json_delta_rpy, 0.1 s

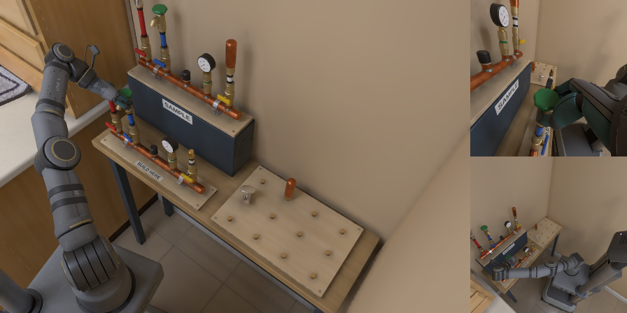R 532 201 247, 48 -27 -83, -46 -89 2, 19, tips 12 23 104, 18 54 105, 4 54 105. Base. Camera -172 -410 1105, 58 21 -78, 38 -92 4

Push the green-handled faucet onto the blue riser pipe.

{"arm": {"position": {"x": -0.6, "y": -0.1, "z": -1.9}, "grip": 0.05}}
